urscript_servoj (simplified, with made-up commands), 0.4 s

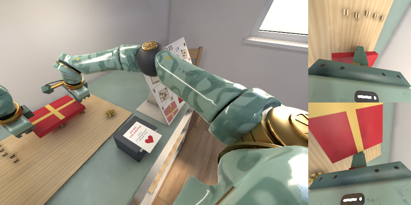R joints 112 16 -109 57 -107 68 105, 743 -126 870, 41 8 -91, 89 17 42, 0. L joints 98 10 -81 63 89 -100 5, 706 71 872, 41 8 -91, 89 18 41, 0. Torso joints 201. Base. Head -46 42. Camera 188 -62 1240, 51 -54 -67, -72 -69 0
right: servoj([1.9509, 0.2740, -1.9017, 1.0033, -1.8741, 1.1888, 1.8294])
right: rq_move(255)
left: servoj([1.7116, 0.1698, -1.4072, 1.1012, 1.5565, -1.7487, 0.0909])
left: rq_move(255)
set_torso([0.201])
set_base([0.000, 0.000, 0.0000])
set_head([-0.8098, 0.7271])

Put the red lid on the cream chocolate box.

right: servoj([2.0222, 0.1866, -1.9387, 1.2694, -2.0185, 1.2647, 2.2755])
left: servoj([1.6917, 0.5170, -1.4055, 1.5267, 1.6173, -1.7606, 0.0750])
set_head([-0.8077, 0.7268])
